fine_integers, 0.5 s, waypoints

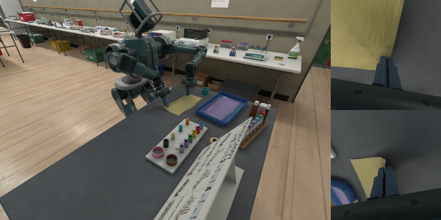R 371 -85 757, 49 1 -87, -87 -1 -49, 2. L 367 162 750, 0 0 -100, -100 0 0, 2. Base. Camera 995 -794 1333, -56 62 -55, 74 67 1
37125,-8504,75725,-19375,19210,-4980,230,36730,16209,75044,-22187,22180,-40,213,0,0,0

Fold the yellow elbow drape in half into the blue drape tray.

38459,-8530,78999,-19370,19213,-4985,238,38612,16217,78721,-21754,21735,-938,442,3,-22,-1
